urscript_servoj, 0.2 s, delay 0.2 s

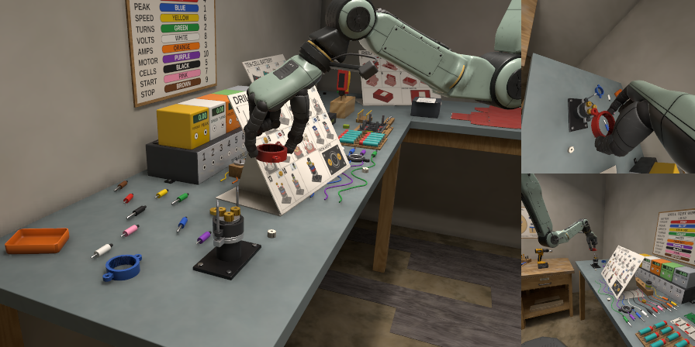R joints -36 13 103 -4 -76 -16, 557 330 211, 18 -16 -97, 68 73 1, 33, tips 19 20 148, 20 92 150, 8 54 76, -13 51 67. Torso joints 819. Base. Camera 264 1068 443, 37 -87 -34, -92 -40 1
servoj([-0.6272, 0.2237, 1.7918, -0.0784, -1.3297, -0.2803])
rq_move(181)
set_thumb([0.019, 0.020, 0.148])
set_index([0.020, 0.092, 0.150])
set_middle([0.008, 0.054, 0.076])
set_ring([-0.013, 0.051, 0.067])
set_torso([0.819])
set_base([0.000, 0.000, 0.0000])

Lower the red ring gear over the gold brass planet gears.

servoj([-0.6536, 0.2473, 1.7540, -0.1412, -1.3255, -0.1896])
rq_move(214)
set_thumb([0.020, 0.028, 0.148])
set_index([0.020, 0.085, 0.149])
set_base([0.000, 0.000, 0.0001])
